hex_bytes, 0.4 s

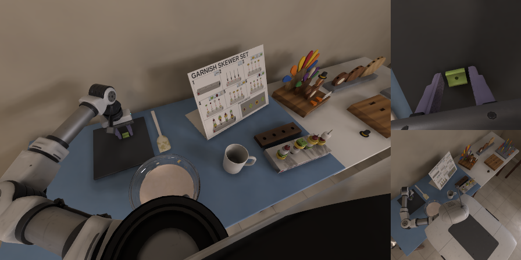R -315 578 427, -1 100 -1, -91 -1 -41, 39. Base. Head -22 52. Camera 606, 0 79 61, 100 0 0

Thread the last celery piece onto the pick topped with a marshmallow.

7FD800810800800800ABE800800800800800
